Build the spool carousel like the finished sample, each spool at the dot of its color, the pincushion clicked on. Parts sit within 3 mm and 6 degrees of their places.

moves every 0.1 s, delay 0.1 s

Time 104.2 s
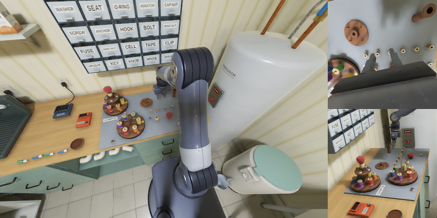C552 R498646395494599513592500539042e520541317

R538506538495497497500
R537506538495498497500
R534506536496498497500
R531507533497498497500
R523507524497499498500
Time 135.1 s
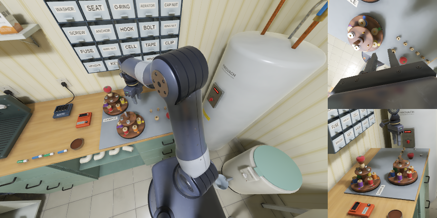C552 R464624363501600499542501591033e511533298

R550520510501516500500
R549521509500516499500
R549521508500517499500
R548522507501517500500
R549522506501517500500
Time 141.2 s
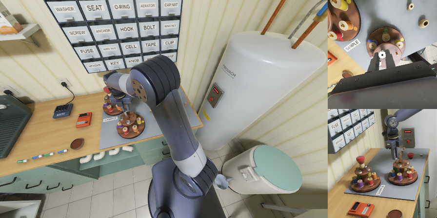C552 R441639356501600500600499501020e497540302

hold
hold
R502502499
R502504499
R502507499
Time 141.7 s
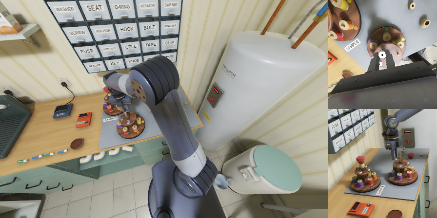C552 R441640356501600500600499501020e497540302

R502509499
R502510499
R501509499
R501508499
R501507499
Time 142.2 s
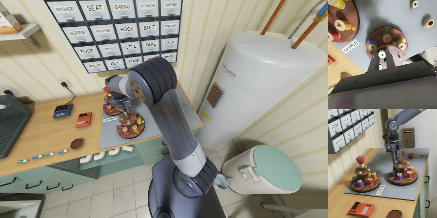C552 R441644356501600500600499501020e496542303

hold
hold
hold
R502500499500500500513
hold
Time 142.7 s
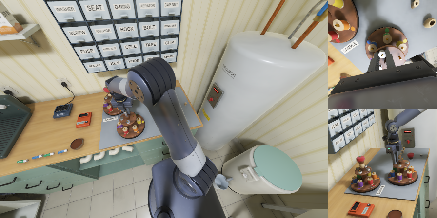C552 R441646356501600500600499501020e495542304

hold
hold
R501498499
R502489499
R507481500500498500500
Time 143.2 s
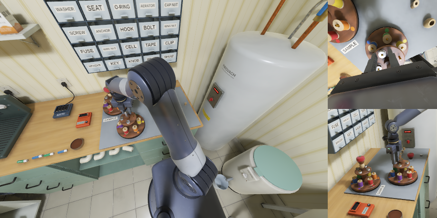C552 R442645356501600500600499501033e495542304

R522480501500495500500
R537483502500493500500
R549492501500491500500
R554501500500489500500
R555509498500488499500
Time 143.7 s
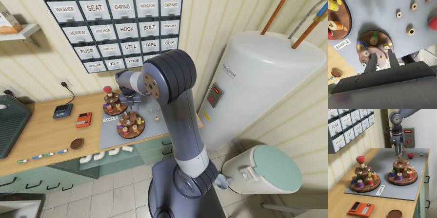C552 R458637357500600500599500513033e505536299

R554513497500487499500
R552516496500487500500
R552519495500487500500
R552521495500487499500
R551521495500487499500
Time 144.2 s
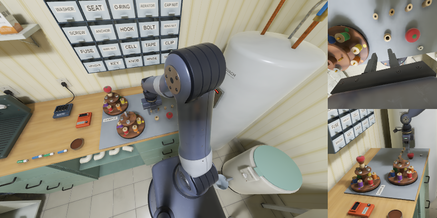C552 R486646355500600500593500536033e517531297

R551522494500487500500
R550522494500487500500
R550523494500487499500
R549523495501488499500
R546522495501490499500
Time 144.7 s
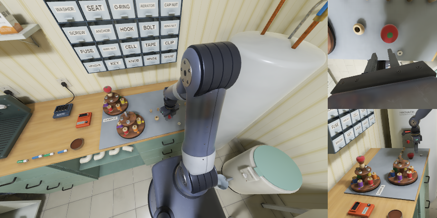C552 R513658353500600499582500558033e525531300

R540521496500492499500
R529517498500494499500
R519512498500496500500
R509506498500498500500
R503502499
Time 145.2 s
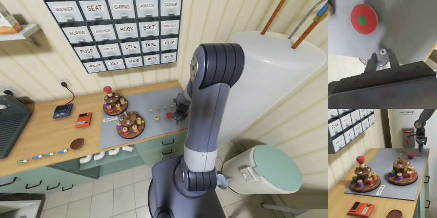C552 R529667351500600500574500567033e531534307

hold
hold
hold
R501501499
R502507499
R502513499
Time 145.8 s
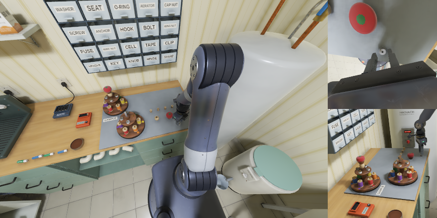C552 R529667351501600500574500567033e532534308

R502512500
R501509499
hold
R501502499
hold
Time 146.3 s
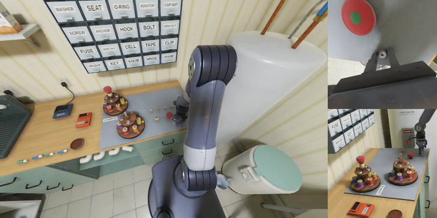C552 R529672351501600499574500567033e531537312

hold
R501500499500500500467
hold
hold
hold
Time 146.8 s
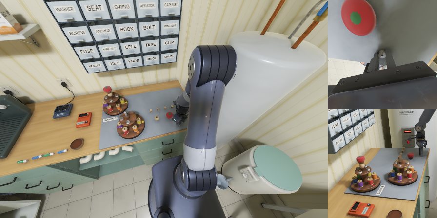C552 R529672351501600499574500567020e531537312

R501499499
R497492499500499500500
R491485498500498500500
R480480496500495500500
R469478495500491500500
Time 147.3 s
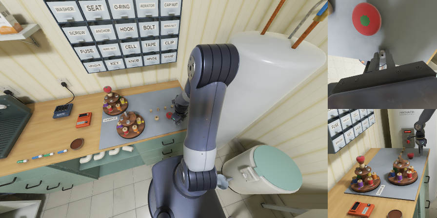C552 R526668351501600499573500569019e530535309

R460476495500487501500
R456476495500485501500
R454477496500484501500
R453478497500483501500
R452479498499483501500
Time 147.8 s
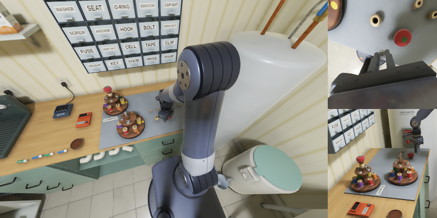C552 R502655349501600500553499585019e523531297

R452480499499483501500
R453480500500483501500
R452480500500482500500
R452482500500483500500
R452483501500484501500
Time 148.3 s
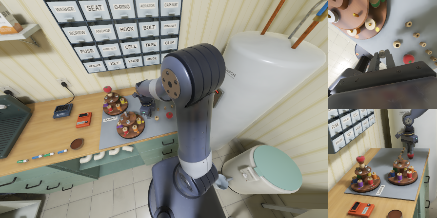C552 R476644349502600500522500598019e515531294

R455485501500487501500
R459489501500489501500
R469495500500492501500
R480499499500494501500
R491501499
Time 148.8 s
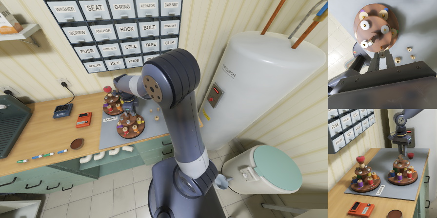C552 R454639350501600500501500600019e506534296

hold
hold
hold
R502502499
R501505500
R501508500500500499500
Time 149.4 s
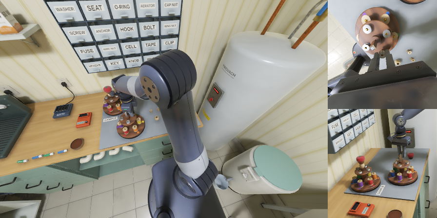C552 R453640350501600500500500600019e504535296

R501509499
R502510499500500500500
R502510499
R502508499
R501506499
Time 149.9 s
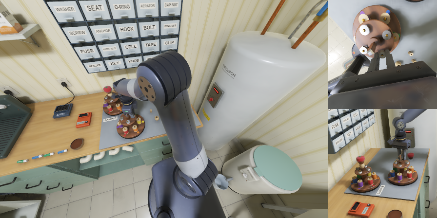C552 R453645350501600500500500600019e502536298

R501503499
hold
hold
R502500499500500500524
hold
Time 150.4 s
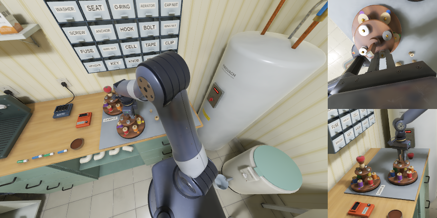C552 R453646350501600500500500600020e502537299

hold
R501500499
hold
hold
R501499499
R502492499
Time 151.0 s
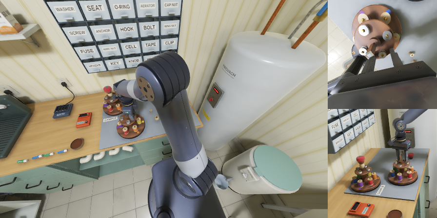C552 R453646350501600500500500600043e502537299

R504485499500501500500
R516486499500503500500
R529494498500505500500
R538505497500507501500
R541515497500508500500
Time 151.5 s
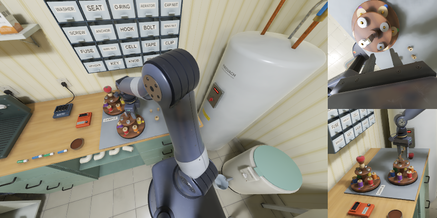C552 R459641350501600500504500600043e507534296

R541521501500509500500
R539523505500509500500
R537523511500509500500
R533524517500509500500
R527523522500508500500
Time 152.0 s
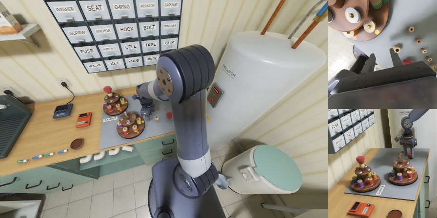C552 R479652352501600499520501598043e513533299

R521522523501506499500
R513518517501504499500
R507514510501503500500
R503507504
hold
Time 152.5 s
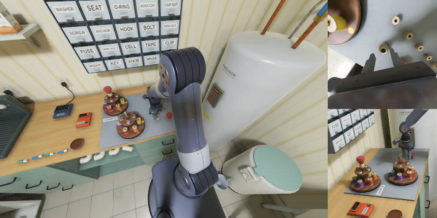C552 R488662361501600499530500595043e513538310

R501499500500500500500
hold
hold
R501511499
R501521499
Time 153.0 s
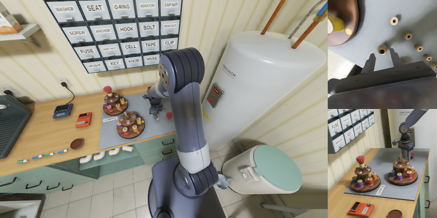C552 R489663362501600499531500595043e513539311

R501521499
R501514499
R501507499
hold
hold
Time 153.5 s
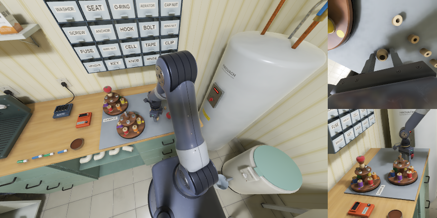C552 R488671362501600499531500595043e510543316

hold
R502500499500500500460
R502500499500500500460
R501500499500500500460
hold
hold
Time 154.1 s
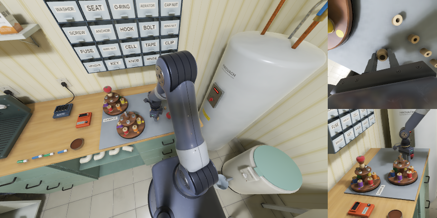C552 R489671362501600499531500595031e510543316

hold
R501495499
R500487498
R496476495500501500500
R491467492500503500500
R485461491500504500500
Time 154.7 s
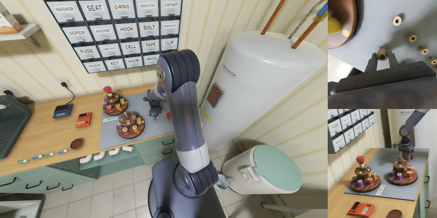C552 R487666361501600499531500595031e511540312

R480457490500504501500
R477457488500504501500
R474460488500505500500
R470462488499505500500
R466464488499505500500
